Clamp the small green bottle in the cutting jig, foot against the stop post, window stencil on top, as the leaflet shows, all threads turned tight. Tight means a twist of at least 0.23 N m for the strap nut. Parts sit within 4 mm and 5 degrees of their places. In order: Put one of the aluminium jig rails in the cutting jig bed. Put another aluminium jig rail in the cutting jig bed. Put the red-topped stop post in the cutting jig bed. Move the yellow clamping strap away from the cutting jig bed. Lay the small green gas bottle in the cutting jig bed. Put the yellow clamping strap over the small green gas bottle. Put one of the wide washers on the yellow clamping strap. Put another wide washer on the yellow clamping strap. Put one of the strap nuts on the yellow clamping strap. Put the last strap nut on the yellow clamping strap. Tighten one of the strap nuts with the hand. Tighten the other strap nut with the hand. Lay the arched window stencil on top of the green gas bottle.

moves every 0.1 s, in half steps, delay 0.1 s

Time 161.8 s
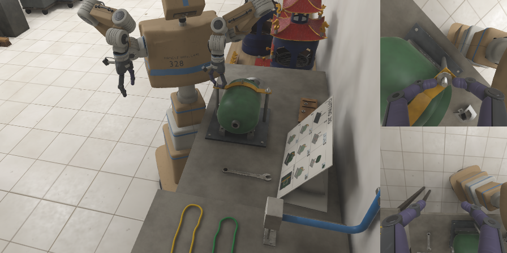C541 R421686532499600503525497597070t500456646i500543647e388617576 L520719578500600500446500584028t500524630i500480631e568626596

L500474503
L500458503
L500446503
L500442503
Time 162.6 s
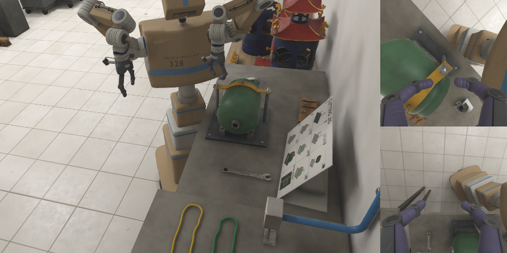C541 R421686533499600503525497597070t500456646i500543647e388617576 L520706578500600500446500584036t500527630i500474631e569620603

hold
L538482470496470502500t500494500i500505500
L577466439495440504500
L598466427495426507500t500499500i500501500
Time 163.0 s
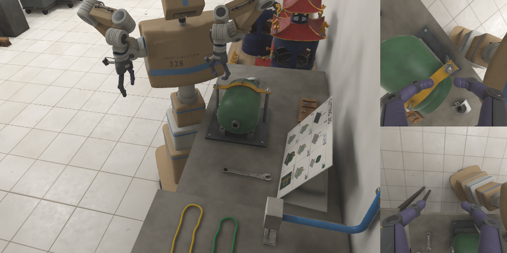C541 R420686533499600503525497597070t500456646i500543647e388617575 L524704573499600499435500576031t500524630i500476631e571621603

L603474430495424507500t500499499i500503499e543508518
L607484438494424505500t500499500i500502500
L610494445494422505500t500500499i500503499
L615506451495422507500t500501500i500500501
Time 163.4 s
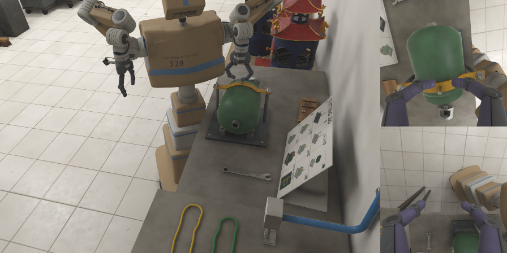C541 R421686532499600503525497597070t500456646i500543647e388616575 L545700559495600495405497532026t500522630i500479630e581623607

L621514456495420507500t500499499i500503499
L618522468495422507500t500500501i500500501
L618530475496420509500t500499501
L612540486496424509500
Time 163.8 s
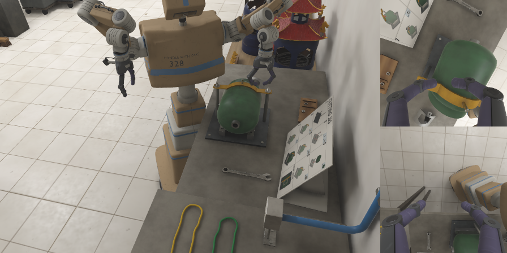C541 R421686532499600503525497597070t500456646i500543647e388617575 L569704550493599489403491476025t500522630i500480630e592630609

L610548497499422509500i500499500
L599558509499422509500
L594566519500420510500
L586572531500422510500e547554533
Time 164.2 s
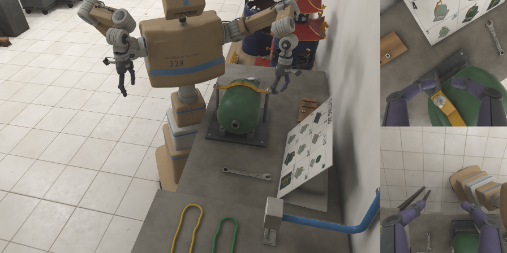C541 R421686533499600503525497597070t500456646i500543647e388616576 L592715549493599485432484428025t500521630i500480631e603640613

L581574537500424510500e542552537
L580576546503422510500e540554540
L578576552503422510500e534554539
L575572557506424509500
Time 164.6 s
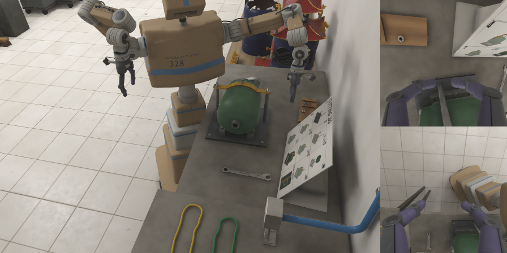C541 R421686533499600503525497597070t500456646i500543647e388617576 L609731557494598483483482403025t500521630i500479631e613651621

L571568562507424507500e526554540
L571562569508424506500e521552537
L572560578511424505500
L569550580512426504500
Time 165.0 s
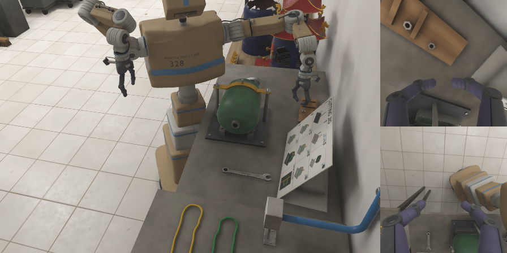C541 R421686533499600503525497597070t500456646i500543647e388617576 L625746570497599486538488408025t500521630i500479631e618663631

L567546586515424503500
L565540592519424501500
L559532590518430498500
L535518561513454499500
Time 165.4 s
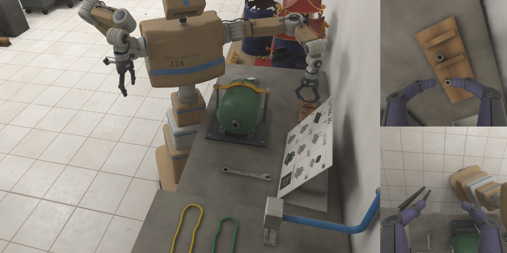C541 R421686533499600503525497597070t500456646i500543647e388617576 L640756588499600496581498441025t500521630i500479631e620669637

L512504525
L498496503501498498500
hold
hold
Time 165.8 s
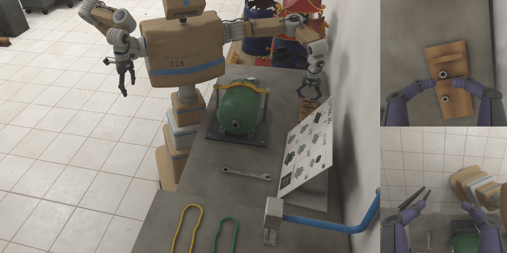C541 R421686533499600503525497597070t500456646i500543647e388617575 L643758594500600500588500453025t500521630i500479631e621671639

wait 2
L496496499
hold
L496496499
hold
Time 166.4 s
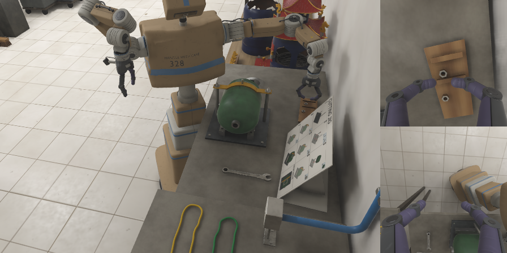C541 R421686533499600503525497597070t500456646i500543647e388617575 L643758593500600500588500452025t500521630i500479631e621671639

hold
hold
L496522502
L495544504
L498546503
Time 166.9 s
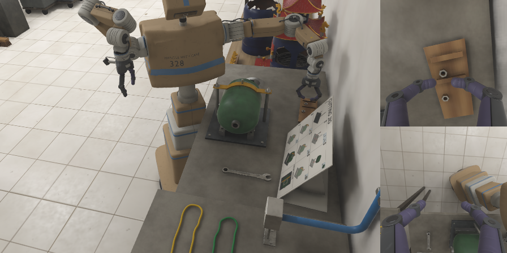C541 R421686533499600503525497597070t500456646i500543647e388617575 L643760593500600500588500452025t500521630i500479631e621671638

L498532503500500500500e500522490
L498516503
hold
hold
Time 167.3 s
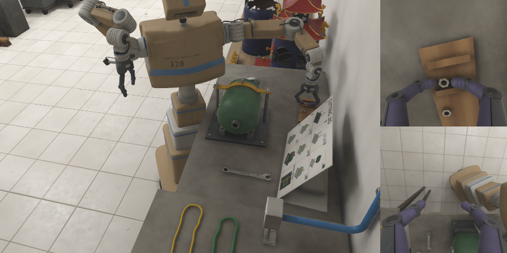C541 R421686533499600503525497597070t500456646i500543647e388617576 L643767594500600500588500452025t500521630i500480630e621675637

hold
Lt500495500i500505500
hold
hold
L497498500t500497500i500504500
